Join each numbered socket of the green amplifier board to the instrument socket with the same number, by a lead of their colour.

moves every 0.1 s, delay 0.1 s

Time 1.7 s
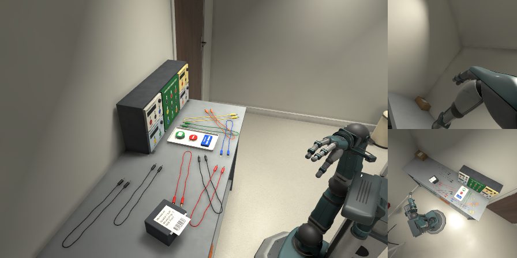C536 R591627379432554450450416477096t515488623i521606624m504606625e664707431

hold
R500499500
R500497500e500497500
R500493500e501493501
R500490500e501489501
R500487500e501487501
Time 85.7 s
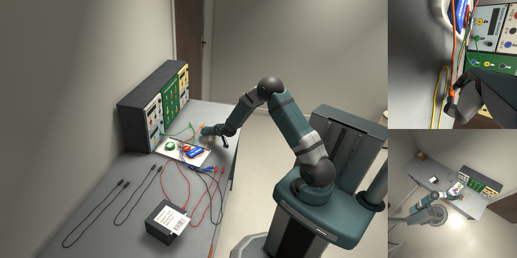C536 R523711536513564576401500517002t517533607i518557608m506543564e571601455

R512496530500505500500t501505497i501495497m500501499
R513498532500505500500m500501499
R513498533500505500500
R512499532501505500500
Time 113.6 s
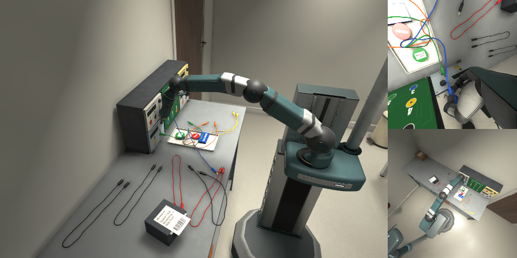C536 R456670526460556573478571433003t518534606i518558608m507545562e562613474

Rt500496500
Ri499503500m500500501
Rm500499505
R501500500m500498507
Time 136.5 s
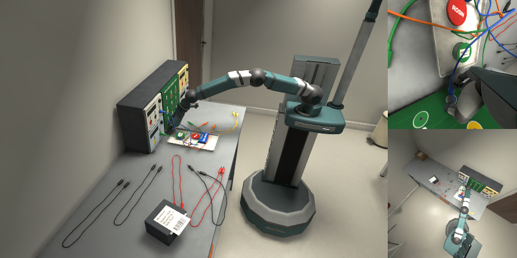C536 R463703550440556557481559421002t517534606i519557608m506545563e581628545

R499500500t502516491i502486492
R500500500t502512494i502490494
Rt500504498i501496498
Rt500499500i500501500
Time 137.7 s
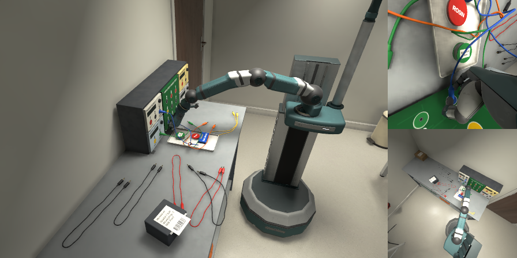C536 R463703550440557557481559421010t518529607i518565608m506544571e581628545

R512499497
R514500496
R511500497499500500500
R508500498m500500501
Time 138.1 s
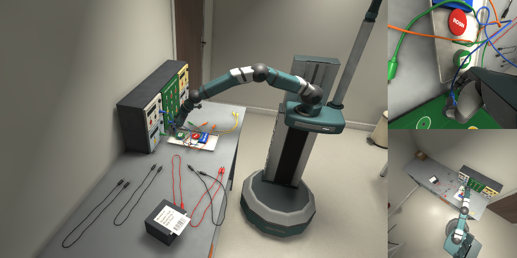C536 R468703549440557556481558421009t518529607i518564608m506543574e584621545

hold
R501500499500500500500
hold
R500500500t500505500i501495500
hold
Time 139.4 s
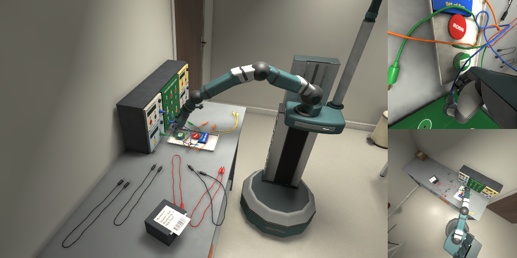C536 R470703548440557556481558421001t518532606i519553608m507543574e585619544

Rt501512494i502491494m500500497
Rt501511495i502490494m500500497
Rm500500497
R498500500m500500497
R496500501m500500497
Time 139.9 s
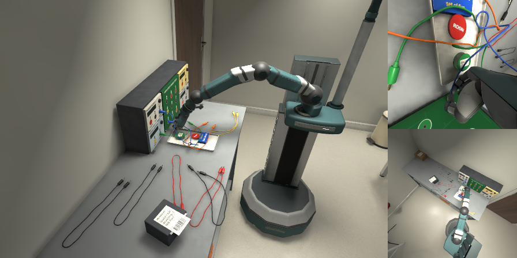C536 R470703548440557556481558421000t518536606i519553607m507543570e585619544

R493499502t501511495m500500497
R491499503
R490500503m500500497
R490499503
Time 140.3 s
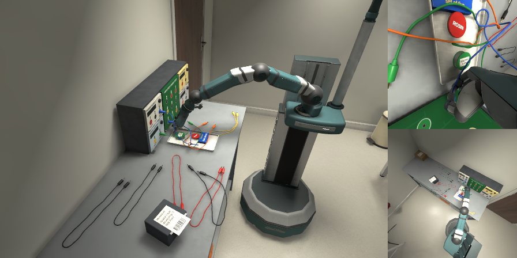C536 R469703549440557556481558421000t519538604i520552606m507543567e584621545

R489499503
R489499503i501491496m500501498
hold
R490498503
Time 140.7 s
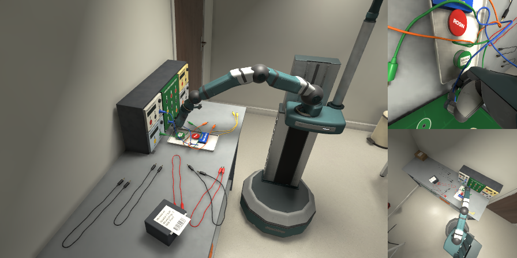C536 R468703549440557556481558421000t520539603i520552605m507544564e583623545

hold
R492498502500500500500
hold
hold
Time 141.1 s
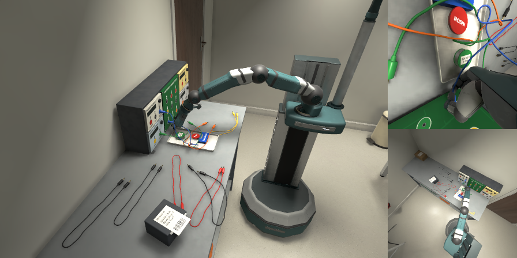C536 R467703549440557556481559421000t520538604i520552606m507544563e583623545

R495498501t499507498i501493497
R496499501t499501500i500500499m500499505
R498499500t498494502i498509501m500499509
R499500499t498491504i498512502m500500508
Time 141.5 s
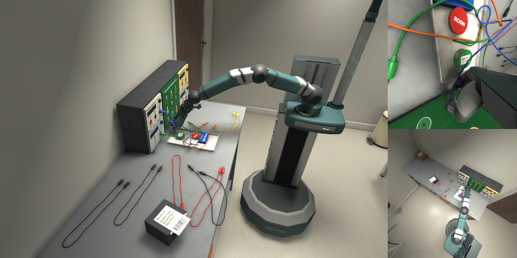C536 R467703549440557556481559421000t519538604i520552606m507544564e583623545

R501500499t498490504i498512502m500500503
R504499498t497491503m499500502
R509493495500499499500t498493501i500502500m499500503
R515487492500498499500t499499499i500499500
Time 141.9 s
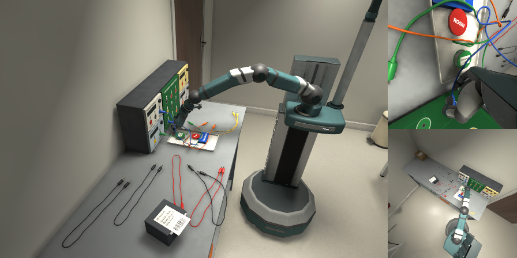C536 R468703549440557556481558421010t518529607i517565608m507544571e584621545

R521482491t500502499m500500502
R525480493499500501500t501502499i499500500
R528483501495507505500i500501500
R529488510489514508500
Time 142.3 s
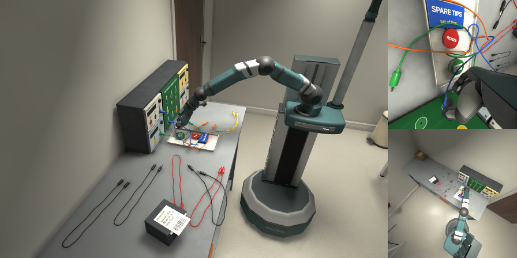C536 R476696545439557555482558421011t517528606i517565608m506543574e590609543

R525495519485520511500
R520501524482522513500
R517505525481522514500
R517507526481521515500
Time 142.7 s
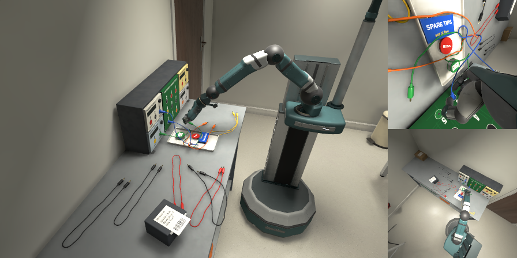C536 R488694552445559559452535419011t518528606i518566608m506543574e599598547

R515510523483518513500
R512515520485514511500
R506518512492508507500
R502518505
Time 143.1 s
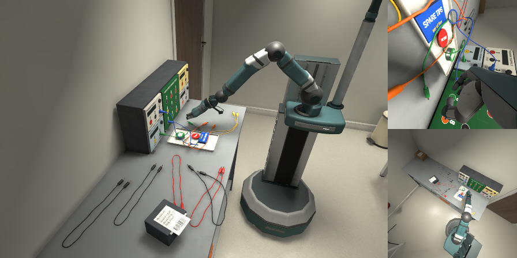C536 R494698562448564557428503431011t518528606i518566608m506543574e600596551

R500512501500500500500
hold
hold
hold
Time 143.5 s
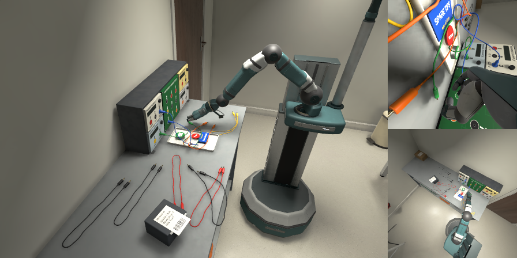C536 R495703563448564557426500432011t518528606i518566608m506543574e598599551

R499506500
R499513501
R498516502
R498516502
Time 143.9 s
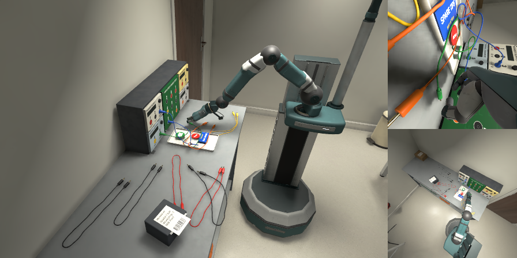C536 R494707563448564557426500433011t518528606i518566608m506543574e596601552

R499514501500500500500
R500512500
R500510500
R501510500
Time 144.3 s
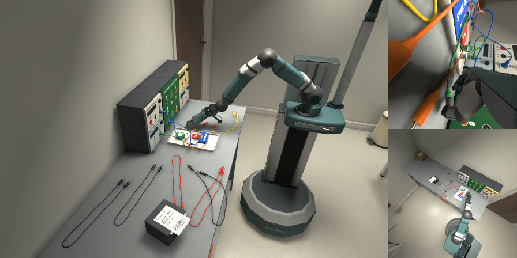C536 R494713563449564557426500433011t518528606i518566608m506543574e593605552

R500506500
hold
hold
Rt500504501i500495500
hold
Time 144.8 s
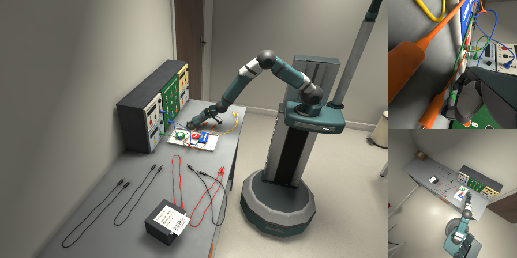C536 R494715564448564557426500433011t517529606i518566608m506543574e592606552

R501503500
Rt501503500i501495500
Ri501495500
Ri501495500
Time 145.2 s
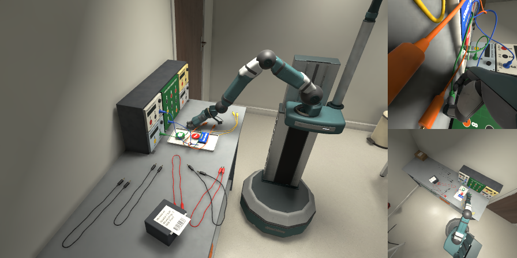C536 R494714563448564557426500433005t517533606i518562608m506543574e592606552

Rt501502500i501495500
Rt500498500i500499500
Rt500502498i500496498m500500499
Rt501506497i501493496m500500497
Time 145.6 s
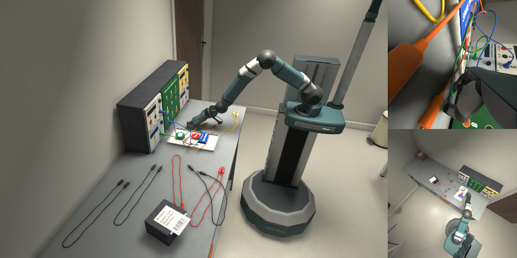C536 R494714563448564557426500433003t517533606i518559608m506543574e592606552

Rt502509496i502491495
Rm500500497
Rt501509496i502490495m500500497
Rm500500497
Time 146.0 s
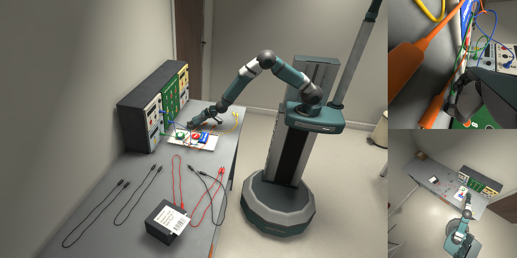C536 R494714563448564557426500433002t518534606i519559607m506543571e592606552

Rm500500497
Rm500500497
hold
R501502500m500500497
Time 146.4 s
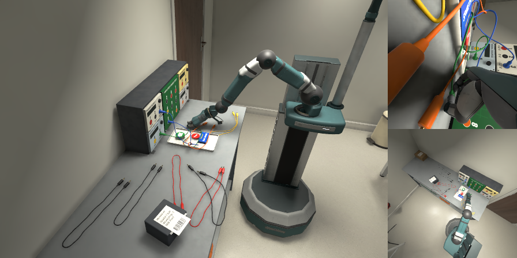C536 R494714563448564557426500433001t518535606i518559607m506543567e592606552

R501493500
R500483500
R499469500503498498500t501507497i501491496m500501498
R499463499506495496500t501504498i501494497
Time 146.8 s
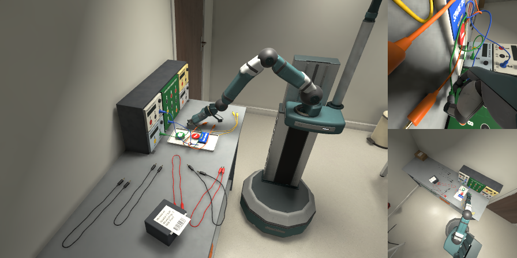C536 R494710563449564557426501432001t518534606i519559608m506543564e594604552

R496470497513490492500t500503499i501495498
R493482496520484487500t500503498m500501499
R492493495523480485500t500504498
R491498496522479485500t500505498i501494497
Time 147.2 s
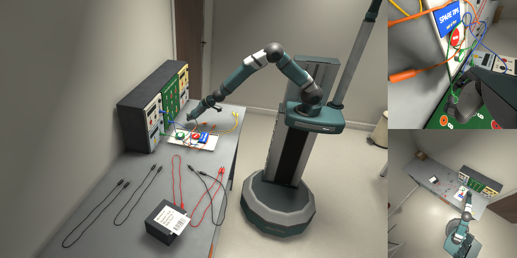C536 R492698562446558561442528423003t518534606i518558608m506545563e599597551

R488502498520479486500t500506497
R485505500518480487500t500507497i501493496
R479507503512486491500t501508496i502492495
R476509505506493495500t501509496i502491495
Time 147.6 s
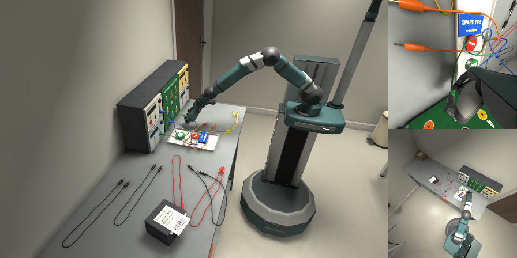C536 R485699562439552560475559423003t518534606i518558608m506545562e596602550

R479509506
R483507505501499500500t501510495i501490494
R491504503t501509496i501491495
R497501501t500505498i501494497
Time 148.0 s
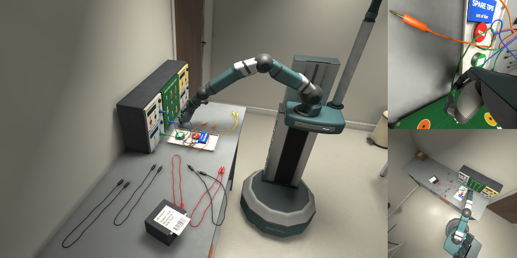C536 R477703564438551559480563425003t518534606i518558608m506545562e589611551

Ri501495498
Rt500504498
hold
hold
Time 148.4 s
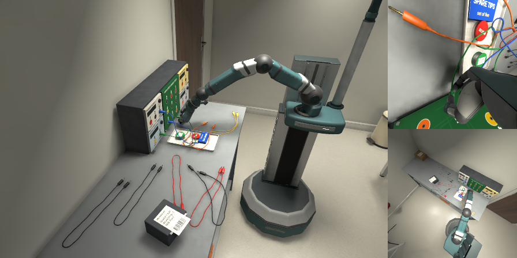C536 R477703564438551559480563425003t518534606i518558608m506545562e589612551

R496500502
R492499503501500500500
R491499503
R493500503
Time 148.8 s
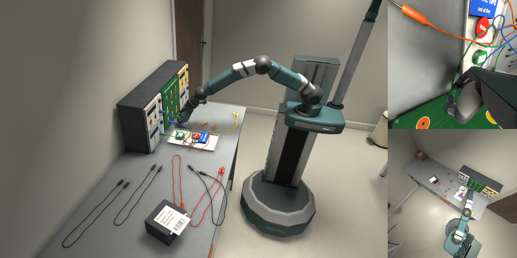C536 R474703565438551560480563425003t518534606i518558608m506545562e588613551

R496500501
hold
hold
R500500500
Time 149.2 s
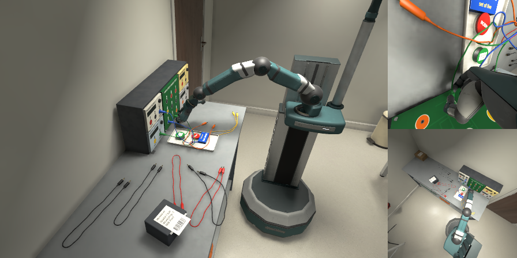C536 R473703565438551560480563425003t518534606i518558608m506545562e587615551

R499500500t500505498i501494497
R496500501t501507497i502492496
R493500502t501508497
R491500503t501510496i502490495
R490500503t500511495i501489494
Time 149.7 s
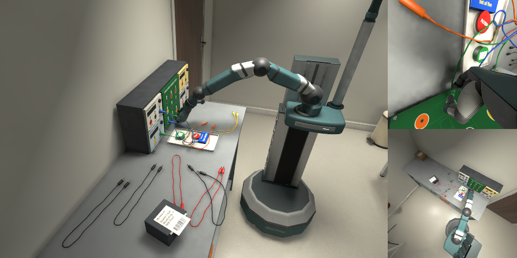C536 R472703566438551560480563425002t518534606i519558608m506545562e586617551

R490500503t501513494i501487493
R492501503t501515492i502486491
R495500502t501516491i502485490
Rt502517491i500485490
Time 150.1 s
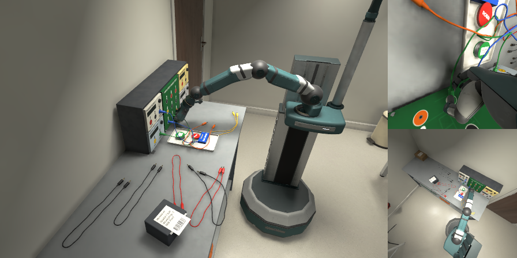C536 R468702567438551560480563425002t518534606i522557608m506545562e584620552

hold
hold
hold
R498500501
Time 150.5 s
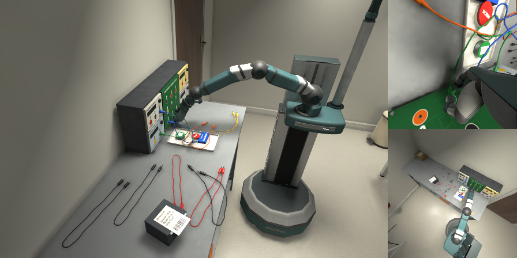C536 R468703567438551560480564425002t518534607i519558608m506545562e584620552

hold
R499500500500499500500t502515492i503486492
R500500500t501511494i502489494
R501500500500500500500t500504498i501496498
Rt500499500i500501500
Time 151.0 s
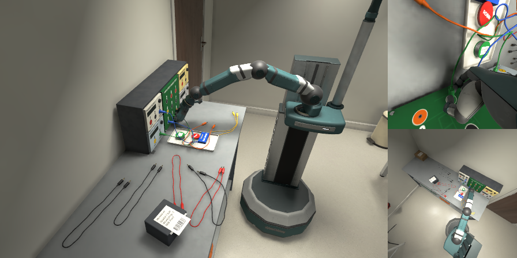C536 R468703567438551560480564426003t518534607i518558608m506545562e584620552

Rt500497500i500503500
Rt500494500i500505500
hold
Rt500498500i499504500m500499502
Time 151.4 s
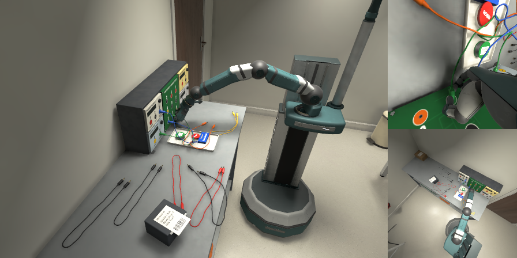C536 R468703567438551560480564426009t518530606i518561608m506545562e584620552

Rt500501500m500499507
Rm500498507
R504500499m500499507
R508500498m500500505
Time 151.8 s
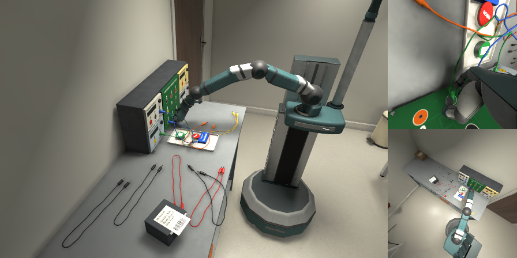C536 R468703567438551560480564426009t518529606i518564608m506543569e584620552

R512499497m500500504
R513500496
R511500496m500500502
R507501498
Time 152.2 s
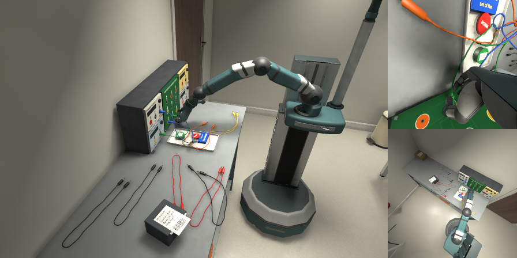C536 R473703565438551560480564425009t518529606i517565608m506543573e587615551

R504500499
R501500500
R500500500500500500500
Rt500505500i501494500
hold
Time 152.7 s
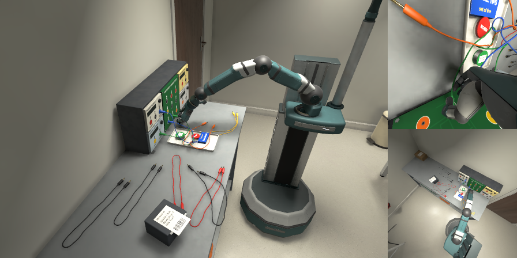C536 R475703565438551559480563425009t518529606i517565608m506543574e588613551

hold
Ri501494500
Ri501494500
Rt499501500i500494500
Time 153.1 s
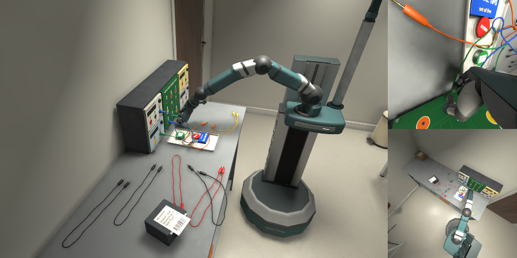C536 R475703565438551559480563425001t518534607i519558608m506543574e588613551

Rt499503500i500495499
Rt500503500i501495499
Rt500504500i501495499
R499500500t500501499i500497499
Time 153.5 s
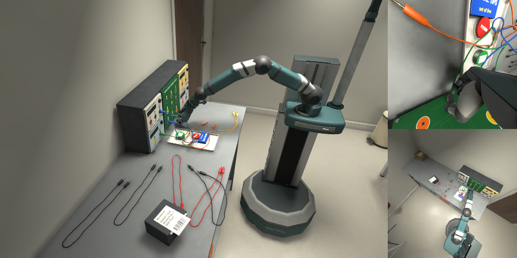C536 R475703565438551559480563425000t517536607i519553609m506543574e588613551

R497500501t501507496i501493495m500500498
R494500502t501511493i502489492m500500497
R492499503t502513493i503488492m500500497
R490499503m500500497
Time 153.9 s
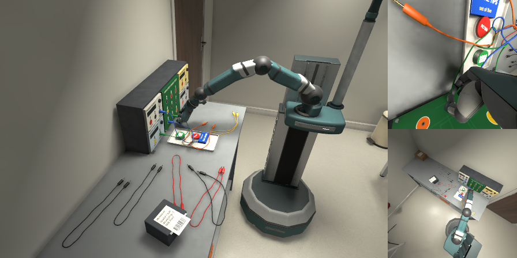C536 R474703565438551560480564425000t518536606i519552608m506543573e587614551

R490499503m500500497
R490498503m500500497
R490498502
Rm500500497
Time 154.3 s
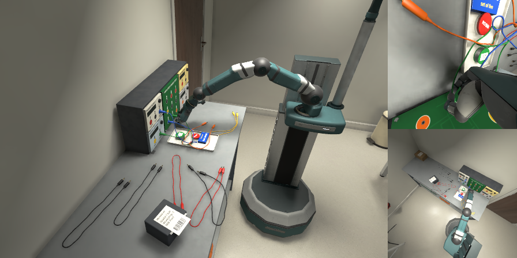C536 R473703566438551560481564425000t519538604i519551606m506543569e586616551

hold
hold
R492497502m500500497
hold
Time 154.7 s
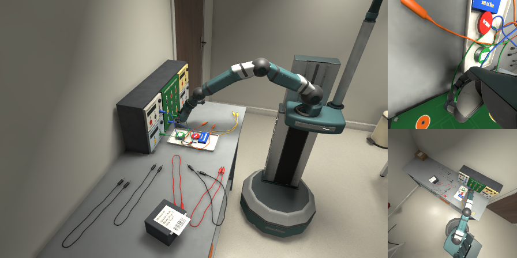C536 R472704566438551560480564425000t520538604i520550606m507543566e586617552

hold
Rm500501498
hold
R493497501t499510497i502491496m500501500
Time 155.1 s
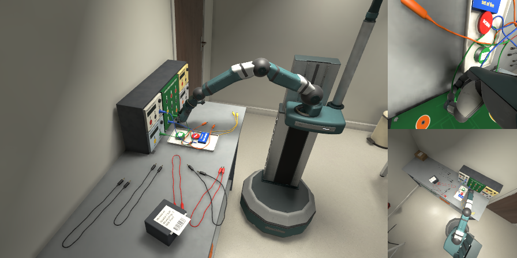C536 R472704566438551560480564425000t520538604i520550606m507544563e586617552

R495498501500500500500t498504499i500499499m500500503
R496498500t498496501i499509501m500499505
R498499500t498492504i498514502m500499509
R499500499t498491504i498513502m500500505
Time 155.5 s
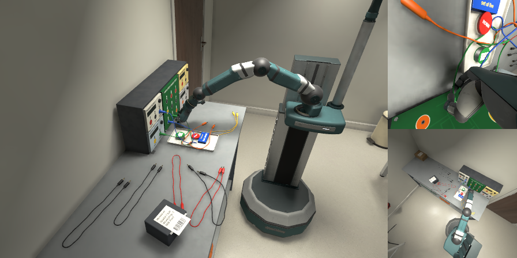C536 R472703566438551560480564425000t519537604i519555606m507544567e586616551

R502501499t498491503i499510501m500500503
R505498498t497493501i499503500m500500504
R509493495500499499500t499497500i500499500
R514487492t500501499i500498500
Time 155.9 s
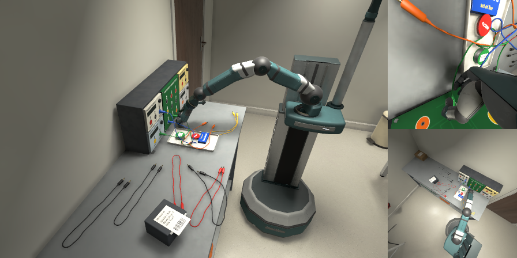C536 R474703565438551559481564425013t517527607i517566608m507543573e587615551

R520483491500499500500
R525480490499500501500t500501499i500501500
R532477488497502502500
R538476485493506503500
